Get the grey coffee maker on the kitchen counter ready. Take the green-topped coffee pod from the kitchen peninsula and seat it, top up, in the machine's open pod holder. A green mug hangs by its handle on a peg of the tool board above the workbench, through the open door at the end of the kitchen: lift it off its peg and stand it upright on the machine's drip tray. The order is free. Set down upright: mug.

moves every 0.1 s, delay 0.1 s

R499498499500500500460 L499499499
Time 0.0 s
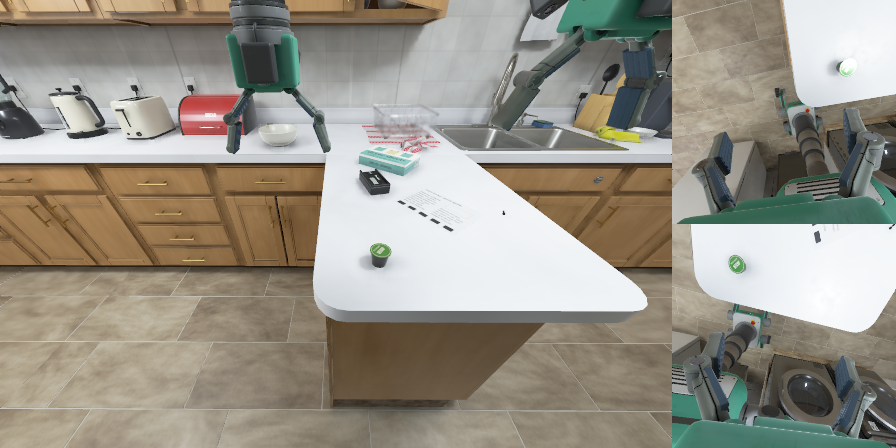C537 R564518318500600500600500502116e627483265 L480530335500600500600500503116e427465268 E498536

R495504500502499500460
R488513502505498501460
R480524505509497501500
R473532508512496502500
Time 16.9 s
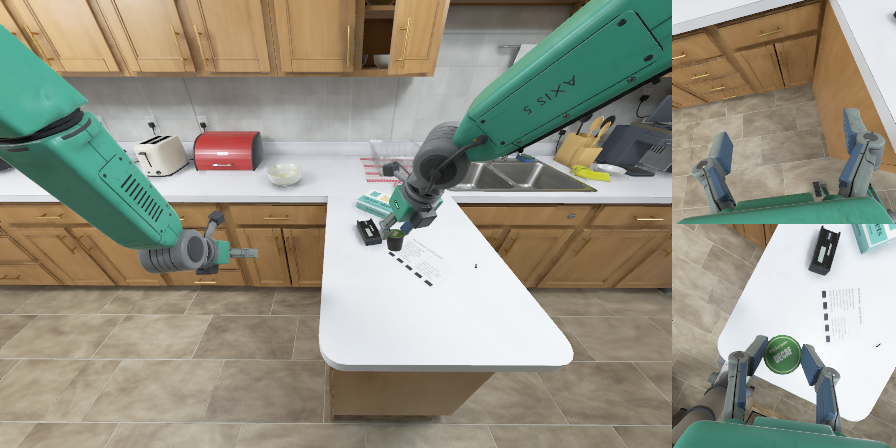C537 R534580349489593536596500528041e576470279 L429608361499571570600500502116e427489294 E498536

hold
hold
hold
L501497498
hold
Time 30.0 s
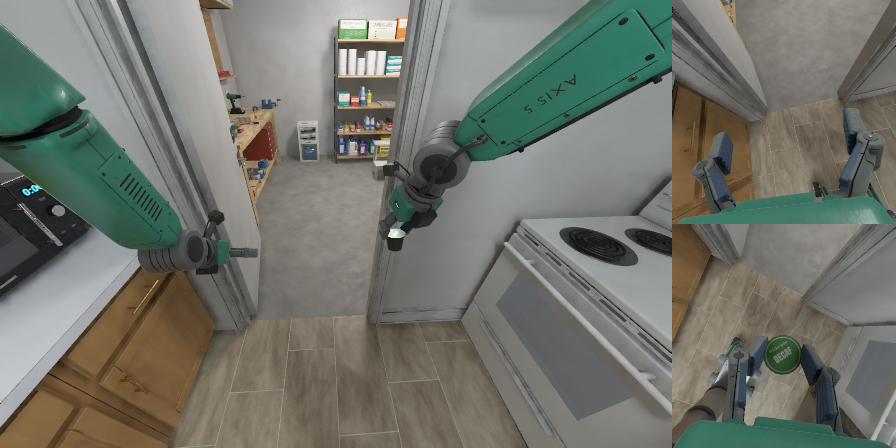C537 R534580349490593536596500528041e576470279 L430608360498571570600500502116e427488294 E498536

B545526500
B542524500
B539522500
B535520500
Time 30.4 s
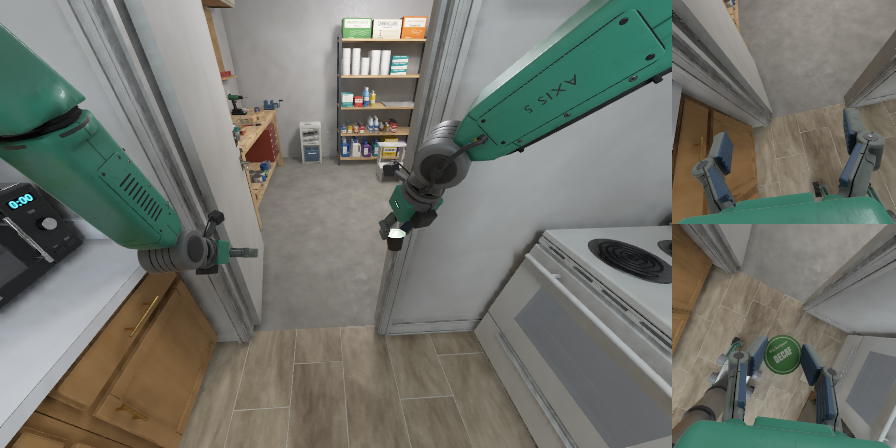C537 R534580349490593536596500528041e576470279 L429608360498571570600500502116e427488293 E498536

B531518500
B527516500
B524514500
B519511500
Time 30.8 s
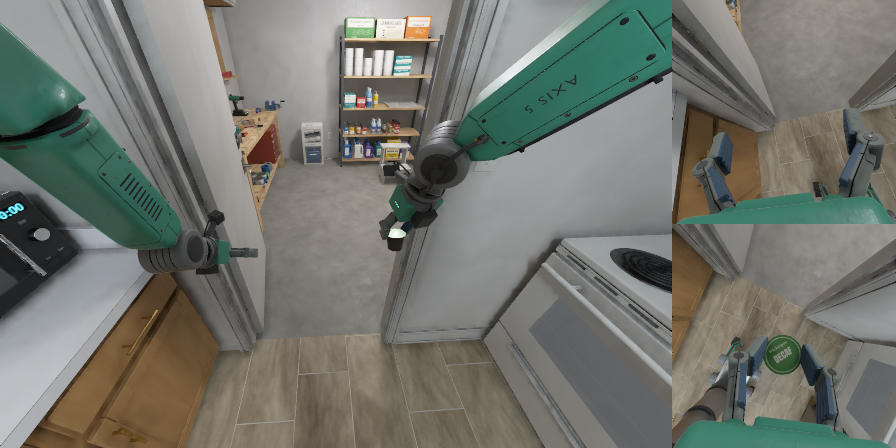C537 R534580349490593536596500528041e577470279 L430608360498571570600500502116e428488293 E498536

B515508500
B510506500
B506504500
hold
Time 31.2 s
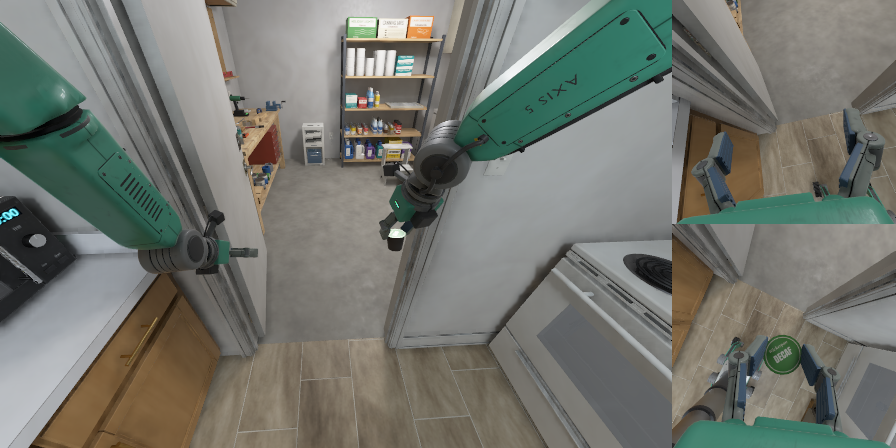C537 R534580349490593536596500528041e577470279 L430608360498571570600500502116e428488293 E498536

hold
hold
hold
hold
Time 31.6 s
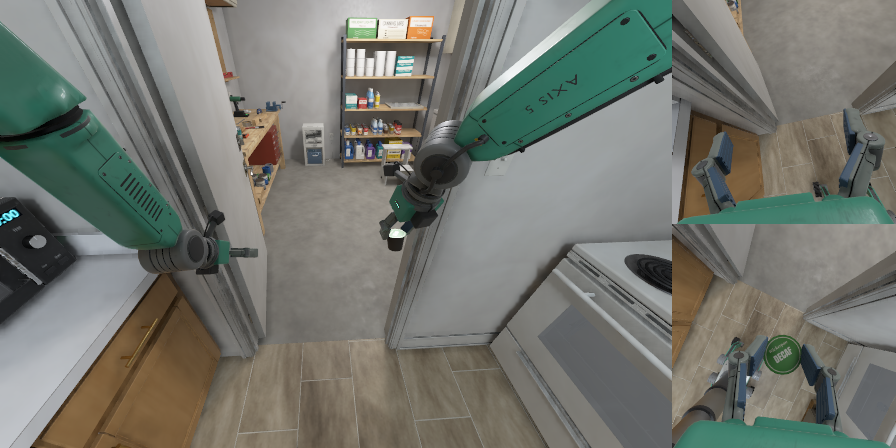C537 R534580349489593536596500528041e576470279 L430608360498571571600500502116e427488294 E498536

hold
hold
hold
B503500500
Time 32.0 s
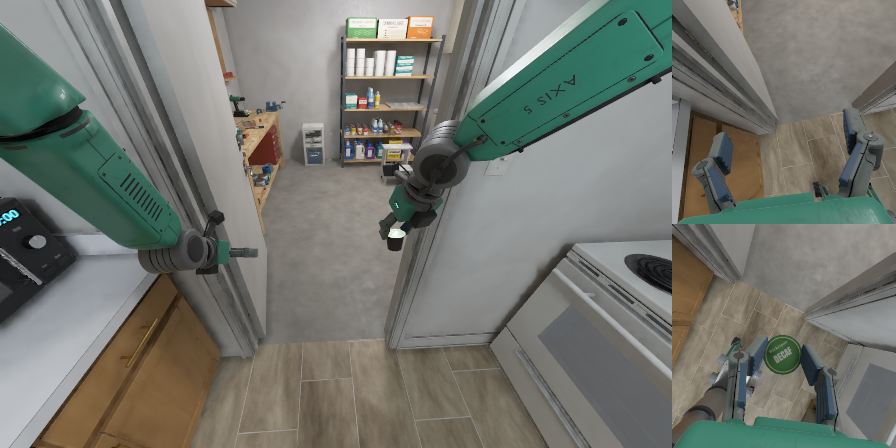C537 R534580349489593536596500528041e576470279 L429608360498571570600500502116e427489294 E498536

B508500500
B516501500
B525502501
B533502501
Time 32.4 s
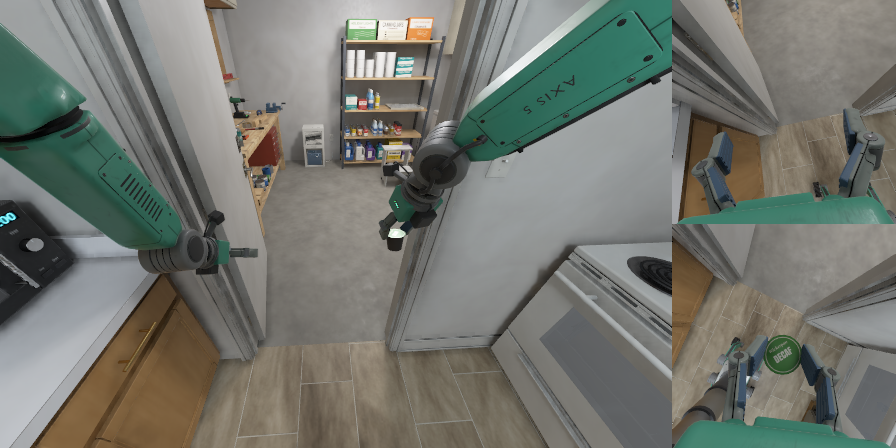C537 R534580350489592537596500528041e576471279 L429607361498571571600500502116e427489294 E498536

B540503501
B547503501
B554504501
B559504501
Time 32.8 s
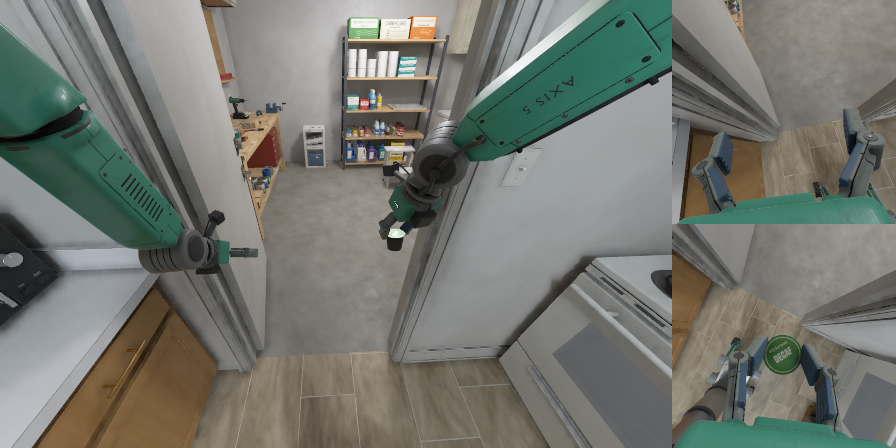C537 R534580350489593536596500528041e576471277 L429608361498571571600500502116e427489292 E498536

B563504501
B567504501
B571504501
B573505501
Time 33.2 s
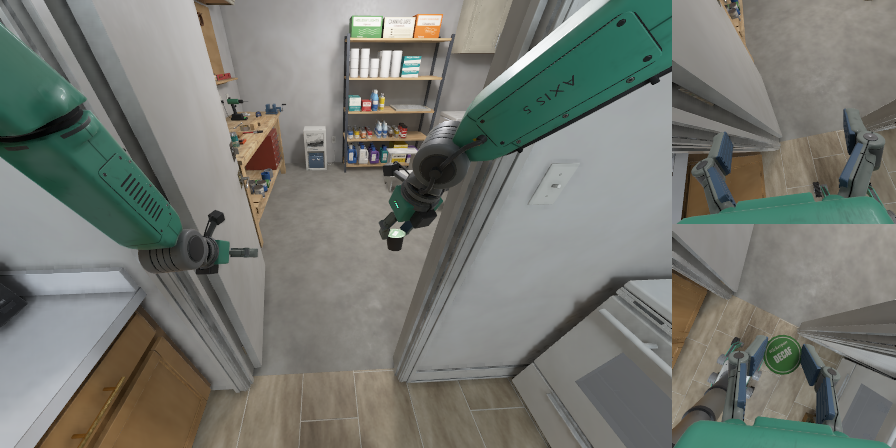C537 R534580349489593536596500528041e576471276 L429608360498571570600500502116e427489291 E498536

B574505501
B574505501
B574505502
B572505502
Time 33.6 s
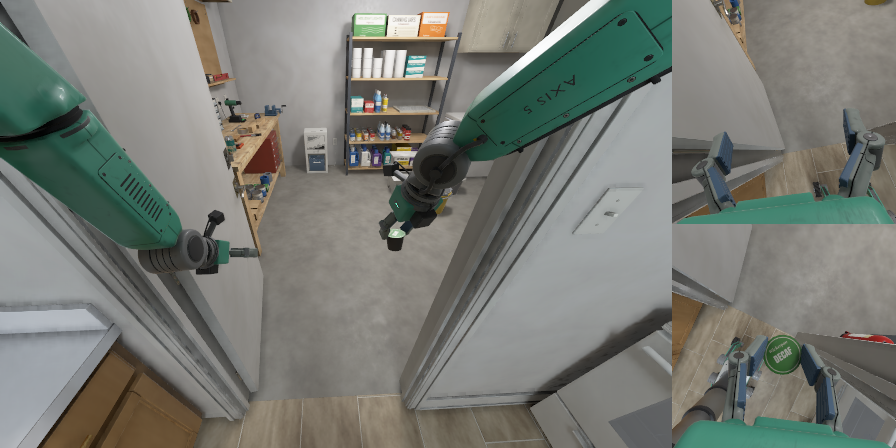C537 R534580349489593536596500528041e576470275 L429608360498571570600500502116e427489290 E498536

B570505501
B567504501
B562504501
B557503501
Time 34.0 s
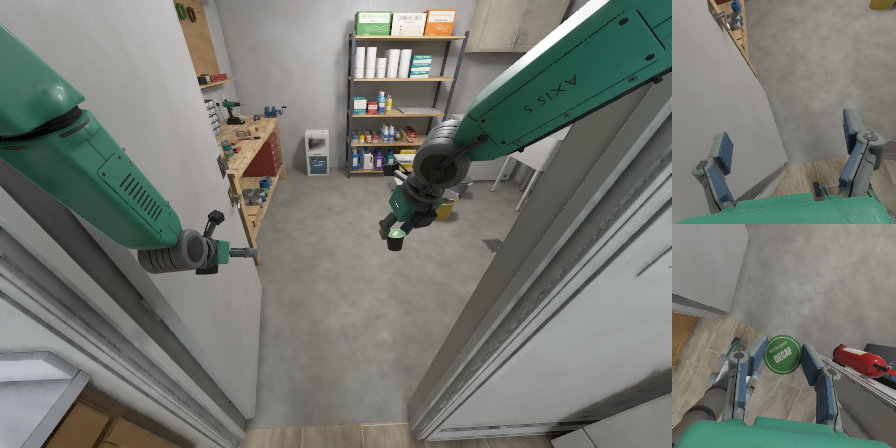C537 R534580349490593536596500528041e576470278 L429608360498571570600500502116e427488293 E498536

B552503501
B546503501
B538503501
B531502501
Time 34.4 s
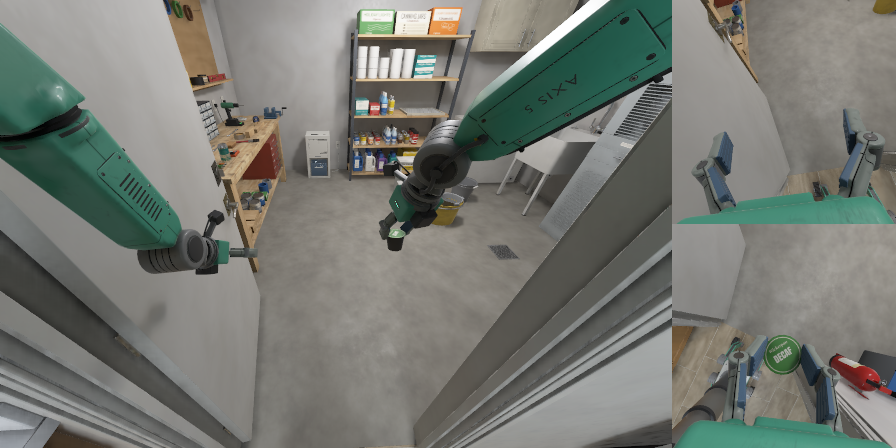C537 R534580349489593536596500528041e576470276 L429608360498571570600500502116e427488291 E498536

B523502500
B516501500
hold
B503500500
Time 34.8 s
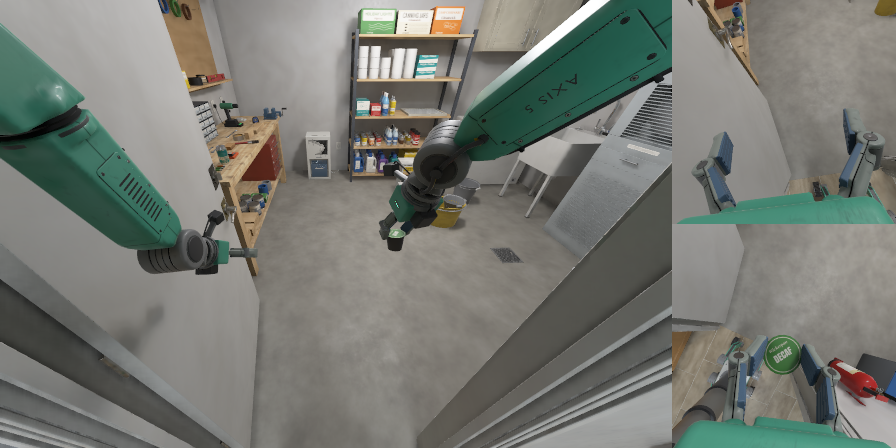C537 R534580349489593536596500528041e576470278 L429608360498571570600500502116e427488293 E498536

B504500500
B508500500
B512500500
B516500500
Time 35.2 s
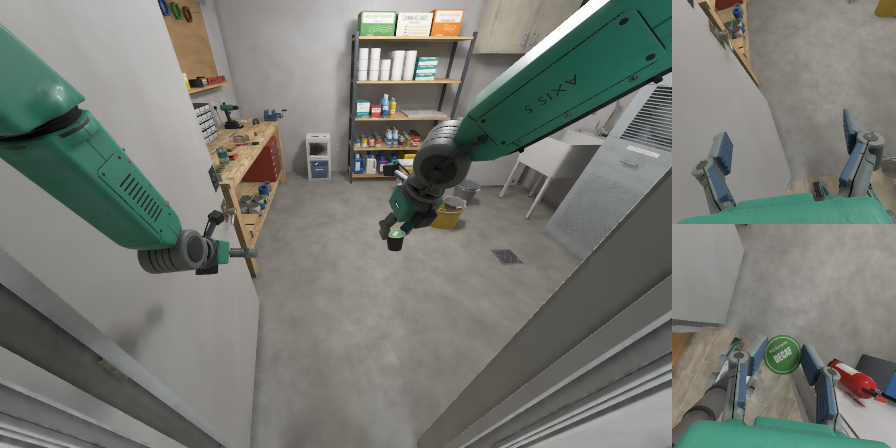C537 R534580349489593536596500528041e576470279 L429607360498571571600500502116e427489294 E498536

B521500500
B525500500
B529501500
B532500500
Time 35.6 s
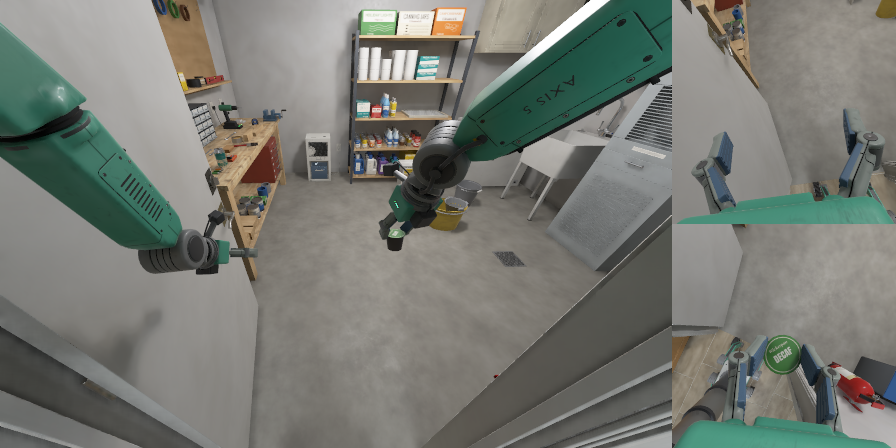C537 R534580350489593536596500528041e576471278 L429608360498571571600500502116e427489293 E498536

B535500500
B539500500
B543501499
B546500499
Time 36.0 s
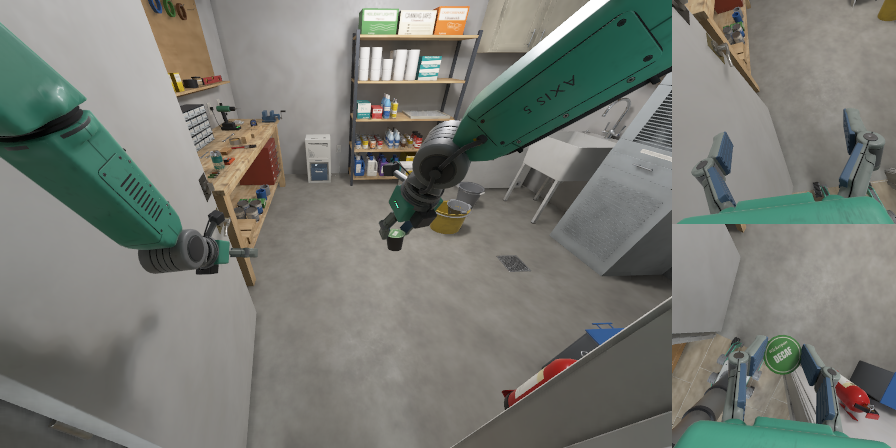C537 R534580350489593536596500528041e576471278 L429608360498571571600500502116e427489292 E498536

B549500500
B552500500
B556501500
B559500500
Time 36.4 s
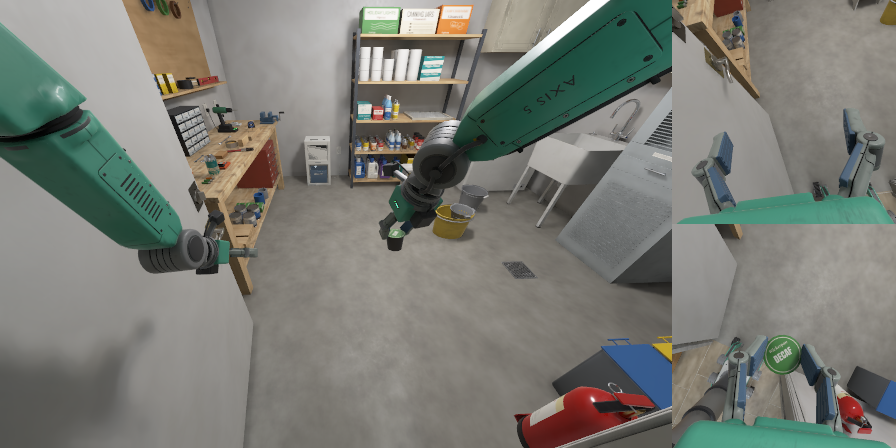C537 R534580349489593536596500528041e576471280 L429608360498571571600500502116e427489294 E498536

B561500500
B563500499
B566501499
B568500500
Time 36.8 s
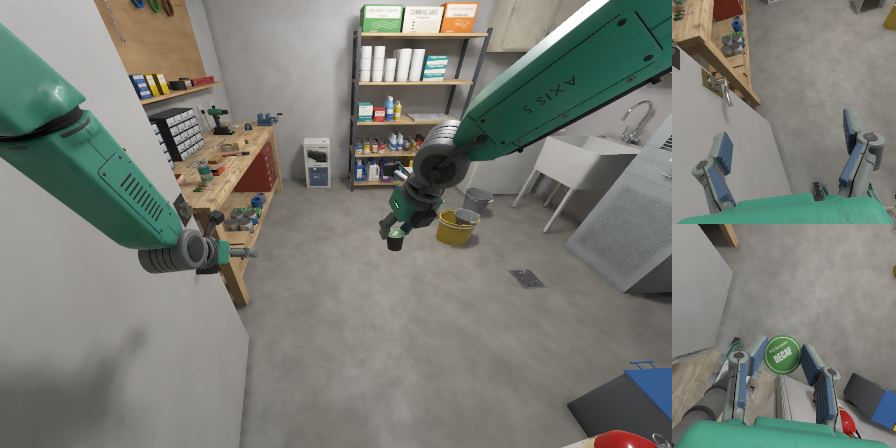C537 R534580349489593536596500528041e576471276 L429608360498571570600500502116e427489291 E498536

B570500500
B572500500
B573501499
B575501499
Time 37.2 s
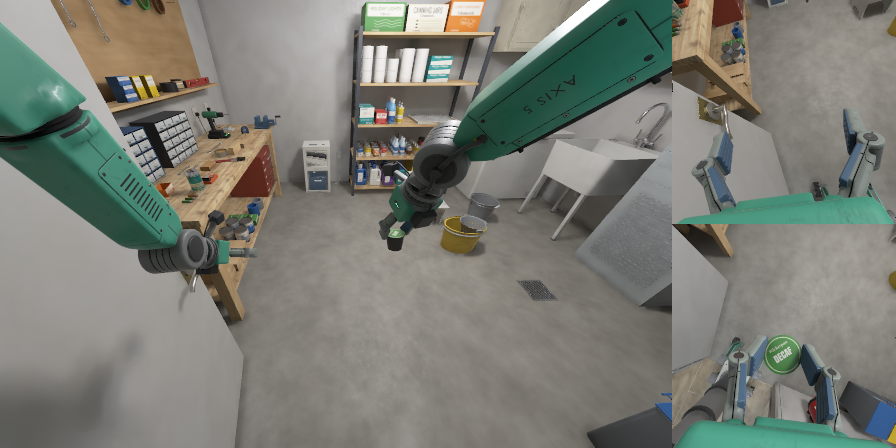C537 R534580349489593536596500528041e576470276 L429608360498571570600500502116e427489290 E498536

B576501500
B577500500
B578500500
B579500499
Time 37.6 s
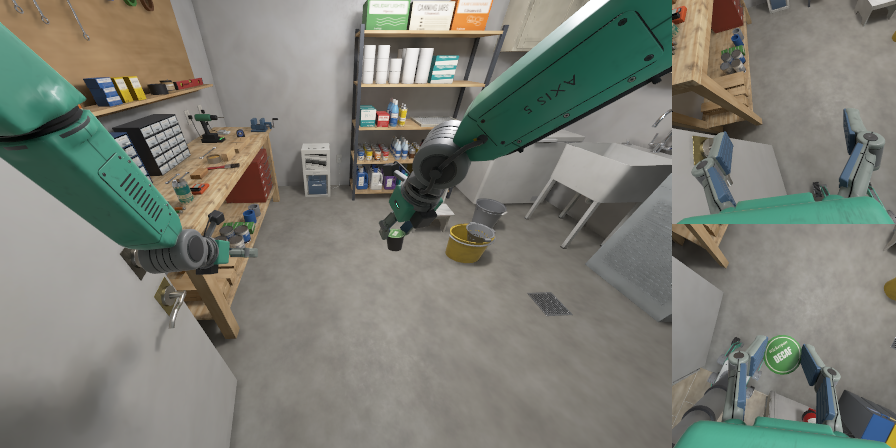C537 R534580349489593536596500528041e576470275 L429608360498571570600500502116e427489290 E498536

B579500499
B579500500
B579501500
B579501500
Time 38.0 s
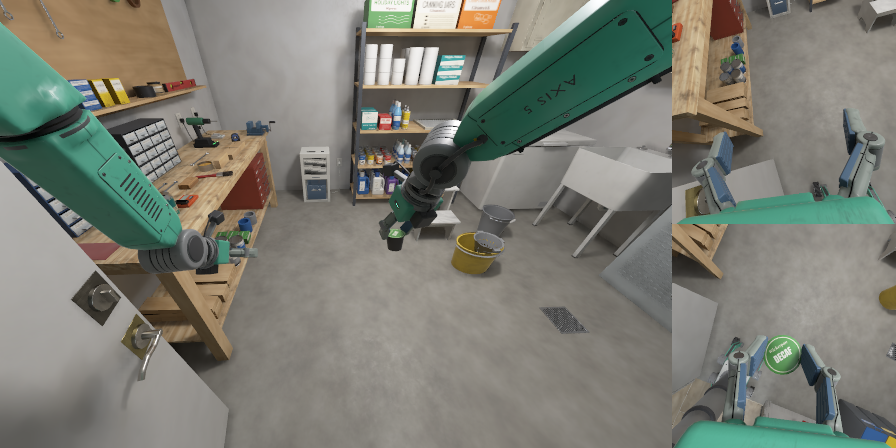C537 R534580349489593536596500528041e576470275 L429608360498571570600500502116e427489290 E498536

B579501499
B579500499
B578500500
B576500500
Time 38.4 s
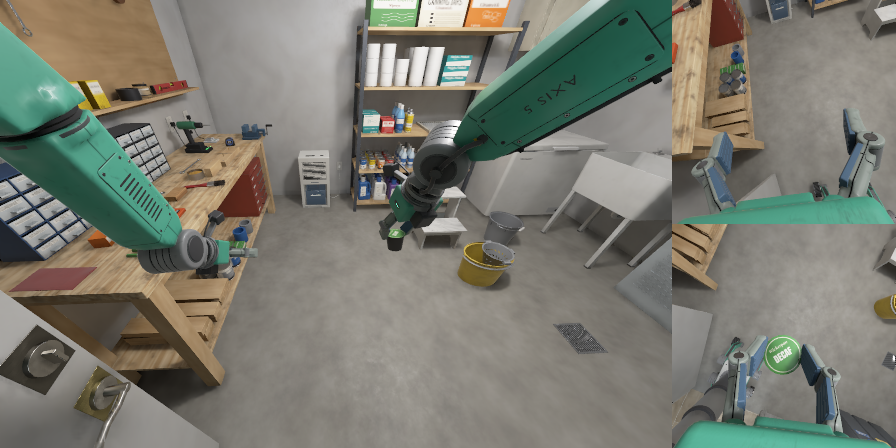C537 R534580349489593536596500528041e576470275 L429608360498571570600500502116e427489290 E498536

B575500500
B574501499
B573501499
B571501500
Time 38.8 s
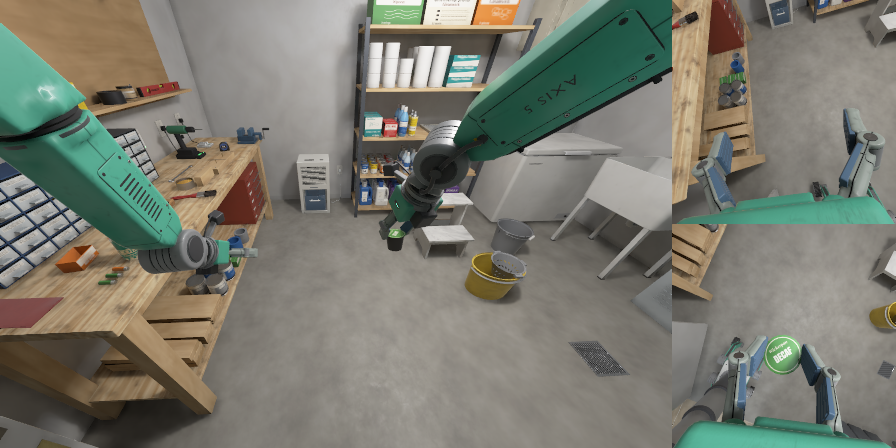C537 R534580349489593536596500528041e576470275 L429608360498571570600500502116e427489290 E498536

B568500500
B566500500
B564500500
B562500500
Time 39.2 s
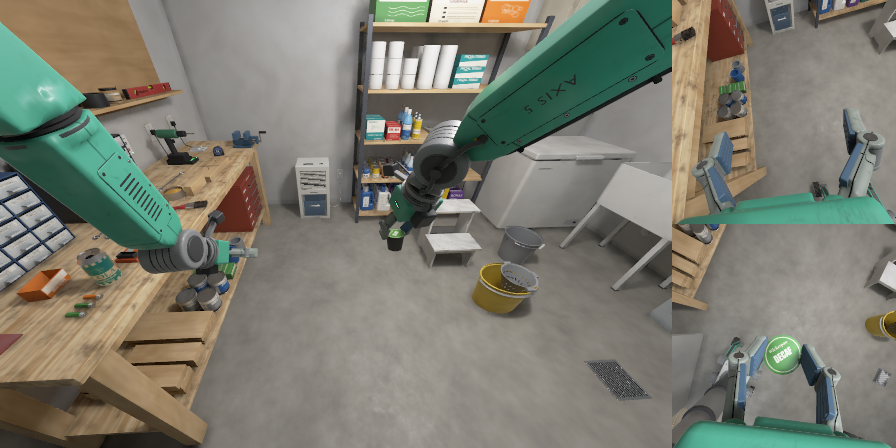C537 R534580349489593536596500528041e576470276 L429608360498571570600500502116e427488290 E498536

B560500499
B557500499
B554501500
B550501500
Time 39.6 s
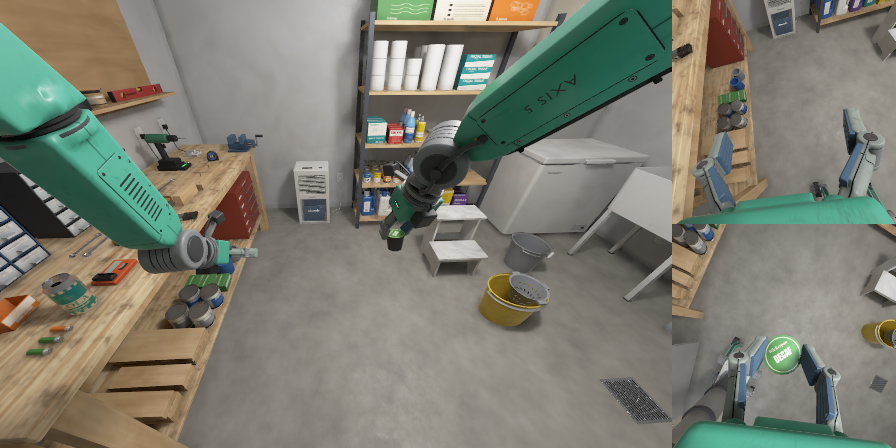C537 R534580349489593536596500528041e576470276 L429608360498571570600500502116e427488291 E498536

B547500500
B544500500
B541500500
B537500499
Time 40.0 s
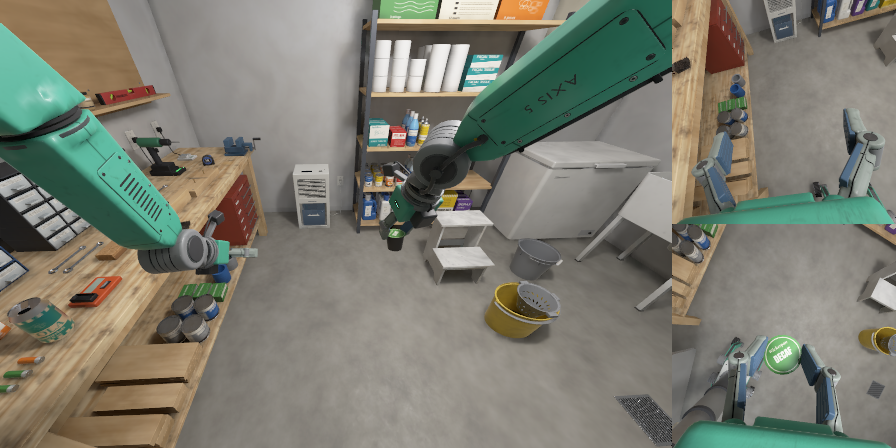C537 R534580349489593536596500528041e576470277 L429608360498571570600500502116e427488291 E498536

B533500499
B530500500
B526500500
B522500500
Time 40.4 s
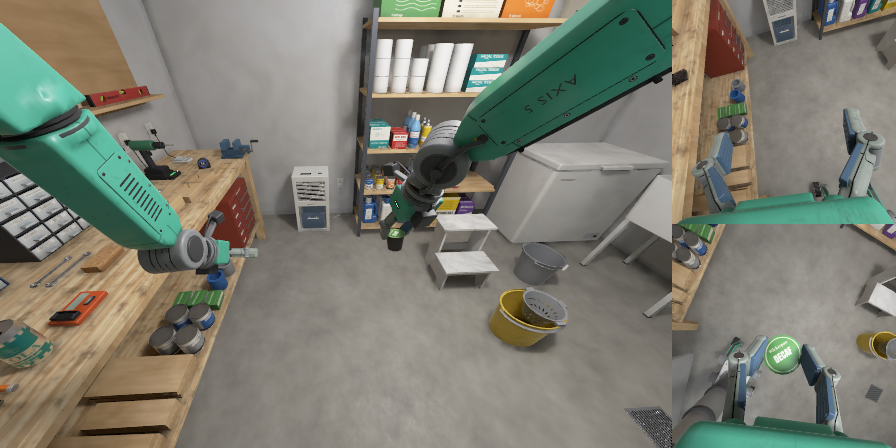C537 R534580349489593536596500528041e576470277 L429608360498571570600500502116e427488292 E498536

B518500500
B514500500
B510500500
B506500500
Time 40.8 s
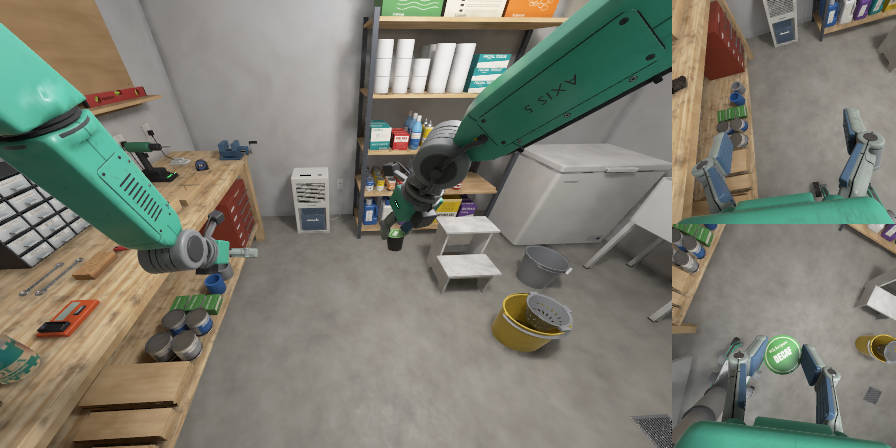C537 R534580349489593536596500528041e576470278 L429608360498571570600500502116e427488293 E498536

B503500501
B506501505
B513502512
B523503521
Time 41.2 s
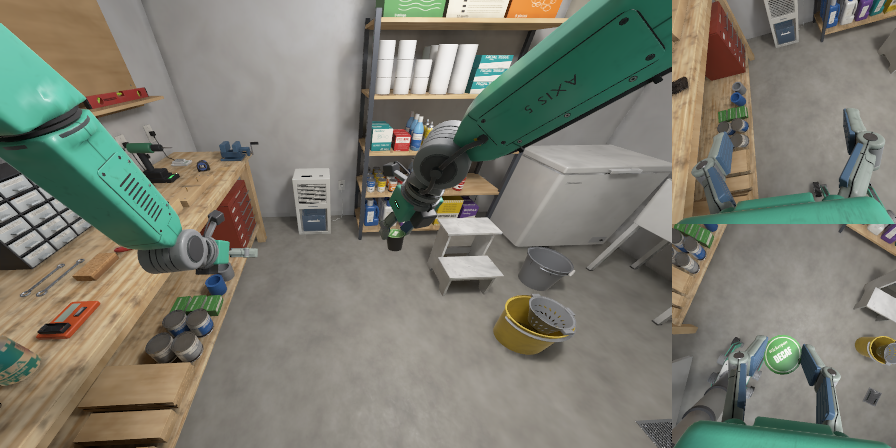C537 R534580349489592536596500528041e576470279 L429607360498571571600500502116e427489294 E498536

B532505529
B541507537
B548508545
B555509551
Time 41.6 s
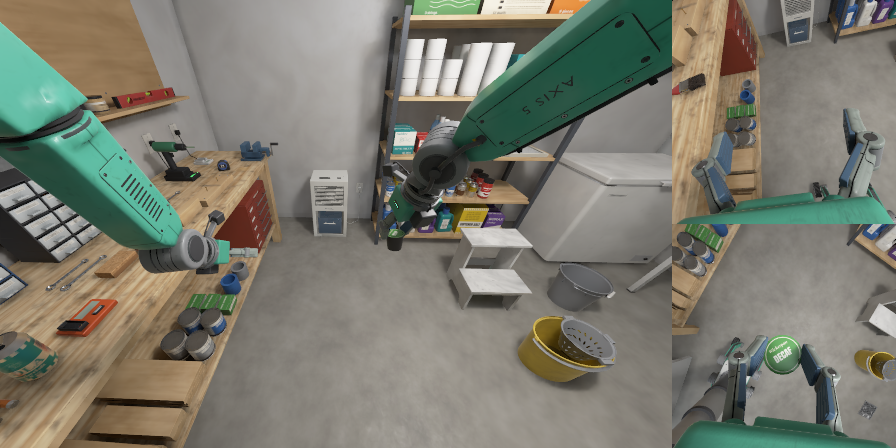C537 R534580350489593536596500528041e576471276 L429607361498571571600500502116e427489293 E498536

B561510556
B566511560
B569512564
B571512566
